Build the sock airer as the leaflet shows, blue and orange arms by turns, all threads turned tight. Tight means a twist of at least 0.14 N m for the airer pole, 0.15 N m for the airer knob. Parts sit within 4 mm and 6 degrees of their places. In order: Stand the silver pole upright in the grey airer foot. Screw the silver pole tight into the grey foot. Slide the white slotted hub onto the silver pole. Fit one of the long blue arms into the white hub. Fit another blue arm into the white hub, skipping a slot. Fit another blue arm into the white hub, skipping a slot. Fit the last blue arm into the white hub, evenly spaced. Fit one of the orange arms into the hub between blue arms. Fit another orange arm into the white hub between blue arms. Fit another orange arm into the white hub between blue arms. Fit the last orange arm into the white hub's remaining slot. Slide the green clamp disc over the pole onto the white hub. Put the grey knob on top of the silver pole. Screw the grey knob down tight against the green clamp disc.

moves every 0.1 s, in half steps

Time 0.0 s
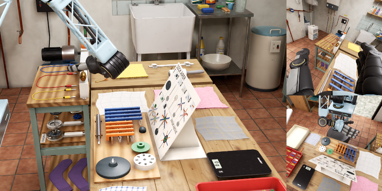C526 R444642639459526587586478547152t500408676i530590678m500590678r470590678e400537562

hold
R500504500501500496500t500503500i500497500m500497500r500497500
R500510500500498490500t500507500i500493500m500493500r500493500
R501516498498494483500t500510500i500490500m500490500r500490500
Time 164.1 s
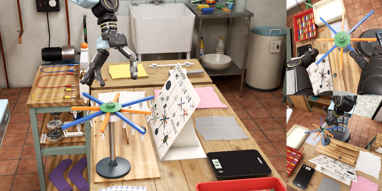C526 R476638585516584449406530519100t500437676i530621660m500560678r470623659e368529581

R532464576525578459500i500504496
R533468572525578459500
R533476572525578461500
R530486572526578464500
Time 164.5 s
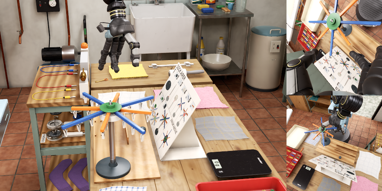C526 R483632601514589456446544572100t500437676i530624657m500560678r470624657e371532590

R530502569524578466500e518528558
R528516565523580467500
R526532561522582469500
R524546550522582469500
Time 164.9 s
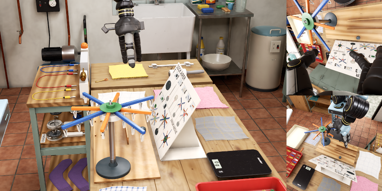C526 R489636615511592463509536593100t500437676i530625657m500560678r470624657e376539603

R520556539521582470500e515534555
R514560534521584473500e513536554
R513566528521584476500e513536548
R511568521521584476500e513534546
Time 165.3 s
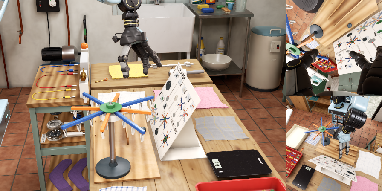C526 R492650622509595471568516571100t500437676i530625657m500560678r470624657e379547615

R509570515520584478500e511534544
R506572512520586480500e511536544
R507574511518586484500
R506574512518586484500
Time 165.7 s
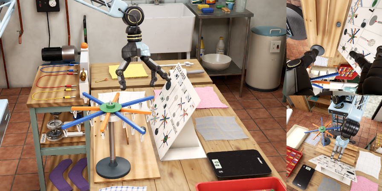C526 R494665626506598479599497516100t500437676i530625657m500560678r470624657e382555625

R506576512518588486500
R506578512517588488500e518550542
R507582511516588490500e520556546
R506584515515588491500e521558545
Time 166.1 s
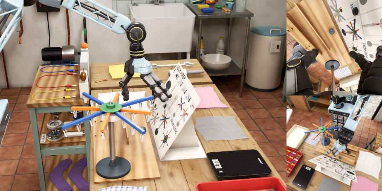C526 R495683629503599487587491451100t500437676i530625657m500560678r470624657e386566634

R507586513515588494500e525560540
R507594513515588494500e527564537
R509600515514586496500e531568535
R507596513511580499500e532568530
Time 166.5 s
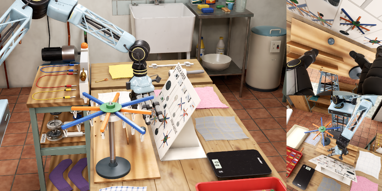C526 R496703632501600495538496408100t500437676i530625657m500560678r470624657e392581643

R507578511510560500500e524552521
R504552508506536499500
R499524504503516500500
hold
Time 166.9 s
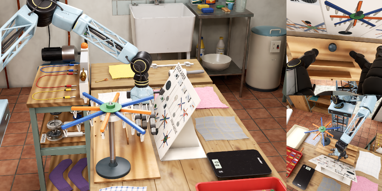C526 R497713634500600499514499401100t500437676i530625657m500560678r470624657e396589647

hold
hold
R502506504t500502500m500498500
R503514505t500505500m500494500
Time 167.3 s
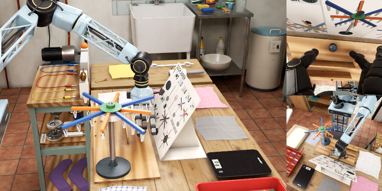C526 R497714634500600499515499401098t500438676i530625657m500560678r470624657e396590647

R503526505501500498500t500509500m500491500
R503534505t500511500m500489500
R502532504m500488500
R500526503t500506500m500488500
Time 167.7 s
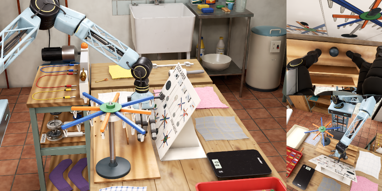C526 R498720636500600499515499401076t500448676i530625657m500547678r470624657e398593647

R500516500t500506500m500488500
R501508498t500508500m500495500
R500508500t500511500m500495500
Rt500512500m500495500
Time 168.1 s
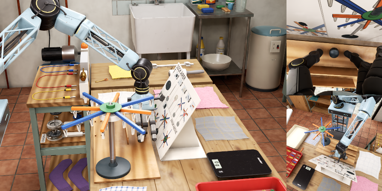C526 R498721636501600500515500401065t500453676i530625657m500542678r470624657e399594647

hold
R498508499500500500500t500505499
Rt500506499m500494500
R498502499t500509500m500491501
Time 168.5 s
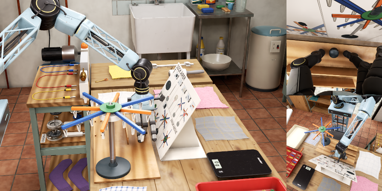C526 R498721635501600500515500401056t500459676i530625657m500538678r470624657e399593647

R500496500t500511500m500489500
Rt500512500m500488500
Rt500512500m500489500
Rt500512500m500489500
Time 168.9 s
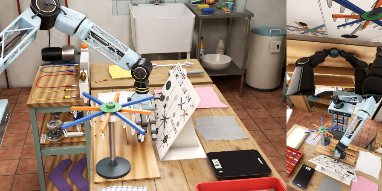C526 R498721635500600500515500401029t500472676i530625657m500525678r470624657e399593647

Rt500503499i500499501m500495499
Rt500508497i500495505m500486495r500495504
Rt500515494i500493506m500475489r500493506
Rt500518493i500493506m500472488r500492506
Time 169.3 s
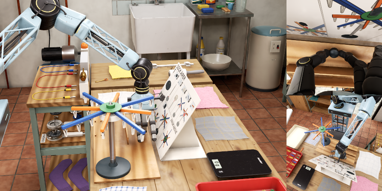C526 R498721635500600500515500401024t500474675i530620661m500522677r470620661e399593647

Rt500519493i500492506m500472488r500492506
Ri500492506m500473489r500492506
R500498500i500492506r500492505
R500494500i500492505r500492505e496504505
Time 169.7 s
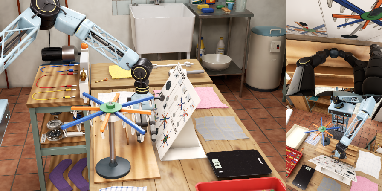C526 R498720635500600500515500401024t500475675i530611668m500522677r470610668e399593647

R498484499i500492505r500492505
R497458498500490500500i500492505r500492505
R497428495500478500500i500492504r500492505
R496402486500452500500i500494503r500491504e480430467
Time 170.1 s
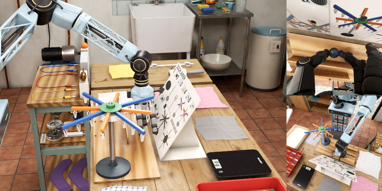C526 R497709635501600500527500404024t500475675i530601674m500522677r470601673e396587645

R492392478500426500500e480416454
R491392475499414502500i500496502r500495502e482414445
R492400478499412502500e486420440
R494408482499412502500e487426439
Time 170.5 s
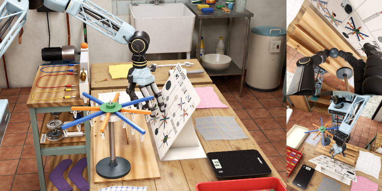C526 R496687630501600500579500439024t500475675i530597676m500522677r470595676e392569634

R494412482499412502500i500497501e487432439
R494416482499412502500e487436439
R492420484499412502500e488442437
R494422482500412500500e488446437
